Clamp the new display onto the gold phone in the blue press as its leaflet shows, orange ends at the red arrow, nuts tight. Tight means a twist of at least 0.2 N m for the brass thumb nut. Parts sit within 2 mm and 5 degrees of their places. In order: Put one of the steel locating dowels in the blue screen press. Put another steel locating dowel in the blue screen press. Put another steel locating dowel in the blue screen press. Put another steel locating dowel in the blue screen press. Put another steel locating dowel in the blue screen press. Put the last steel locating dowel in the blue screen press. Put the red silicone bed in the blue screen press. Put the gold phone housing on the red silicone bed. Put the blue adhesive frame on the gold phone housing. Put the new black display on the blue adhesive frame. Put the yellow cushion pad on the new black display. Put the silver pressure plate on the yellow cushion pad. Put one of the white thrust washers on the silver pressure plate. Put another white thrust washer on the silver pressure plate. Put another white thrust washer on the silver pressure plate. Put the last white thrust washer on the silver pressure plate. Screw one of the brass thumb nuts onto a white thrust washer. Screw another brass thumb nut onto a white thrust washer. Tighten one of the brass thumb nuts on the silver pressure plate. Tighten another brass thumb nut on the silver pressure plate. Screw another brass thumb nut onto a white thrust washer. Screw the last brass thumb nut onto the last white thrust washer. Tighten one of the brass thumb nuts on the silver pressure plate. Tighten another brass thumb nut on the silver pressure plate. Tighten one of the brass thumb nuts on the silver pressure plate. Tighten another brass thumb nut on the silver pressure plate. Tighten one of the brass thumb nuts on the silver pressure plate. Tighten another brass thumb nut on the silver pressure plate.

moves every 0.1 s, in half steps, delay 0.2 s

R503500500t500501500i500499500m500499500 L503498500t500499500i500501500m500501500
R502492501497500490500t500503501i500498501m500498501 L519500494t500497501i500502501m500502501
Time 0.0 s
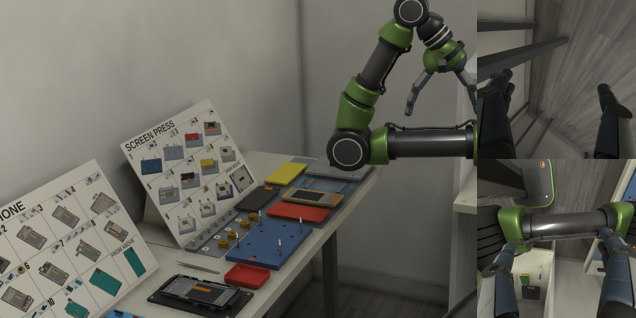C521 R606616603500600500404500526126t500425646i512574647m488574647e557639618 L457763470452588496585545473126t500575645i512426647m488426647e555701481

R502482501492502474500t500510503i500493502m500493502 L546506485t500489504i500509503m500509503
R502470501486502452500t500504500i500496500m500496500 L580514483501506498500t500492500i500508500m500508500
R500462500480502433500t500503499i500497499m500497499 L608522489501518496500t500495500i500501500m500501500
R500456500478502419500t500507498i500492498m500492498 L620530510499534492500t500495501i500503501m500503501
R497454500476502412500t500509499i500490499m500490499 L620538537498552486500t500498499i500504499m500504499
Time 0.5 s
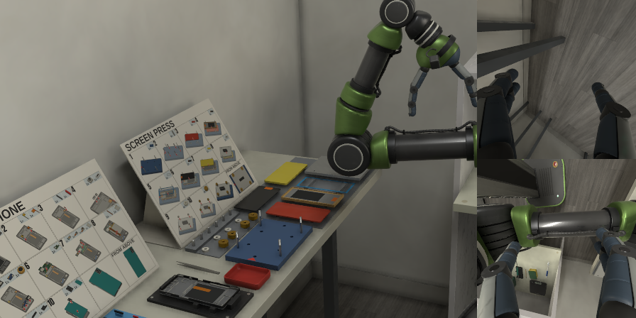C521 R607612603524597493407525526119t500432647i512568648m488568648e558645618 L468765468453588498584544470115t500566647i512434648m488434648e566709480

R493452502476502409500t500510499i500489499m500489499 L609542562498566483500t500493498i500508498m500508498
R486452505474502411500t500505500i500499500m500499500 L597542580494574481500t500494498i500507498m500507498
R478452506474502411500t500508501i500494501m500494501 L587542590493580480500t500492499i500509499m500509499
R471452508474500411500t500504500i500495500m500495500 L578540596490582480500t500489500i500512500m500512500
R459456512474500411500t500511500i500488500m500488500 L571540598489582482500t500489500i500512500m500512500
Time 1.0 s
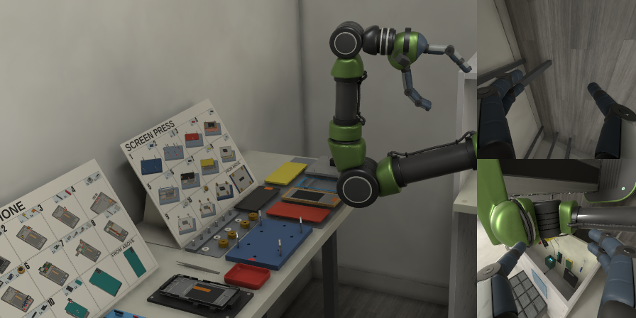C521 R605601603577559476443581517096t500444646i512557647m488557647e564667616 L491774481467593514565534432097t500557646i512443647m488443647e584719484

R448460516474500411500t500510500i500489500m500489500 L567542600486582485500t500489500i500512500m500512500
R437466520474500408500t500511500i500488500m500488500 L566542602484584485500t500489500i500512500m500512500
R429474522474500408500t500511500i500488500m500488500 L566540602482584487500t500489500i500512500m500512500
R419484524473500410500t500511500i500488500m500488500 L568538603481582488500t500489500i500512500m500512500
R409494524474500411500t500512500i500488500m500488500 L566538605480582493500t500488500i500512500m500512500
